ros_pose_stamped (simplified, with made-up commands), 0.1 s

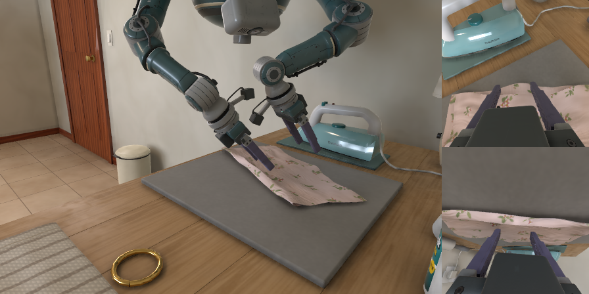R 257 48 50, -21 65 -73, -95 -32 -1, 60. L 213 171 80, -21 55 -81, 93 36 0, 60. Camera 922 -82 318, -94 4 -33, 3 100 2
right_pose: {position: {x: 0.2570, y: 0.0475, z: 0.0496}, orientation: {x: -0.757, y: 0.541, z: 0.295, w: 0.216}}
right_gripper: {position: 0.0601}
left_pose: {position: {x: 0.2126, y: 0.1714, z: 0.0799}, orientation: {x: -0.538, y: -0.785, z: -0.174, w: 0.254}}
left_gripper: {position: 0.0604}

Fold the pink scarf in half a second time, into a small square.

right_pose: {position: {x: 0.2528, y: 0.0532, z: 0.0336}, orientation: {x: -0.752, y: 0.548, z: 0.293, w: 0.219}}
left_pose: {position: {x: 0.2127, y: 0.1714, z: 0.0799}, orientation: {x: -0.538, y: -0.785, z: -0.174, w: 0.254}}
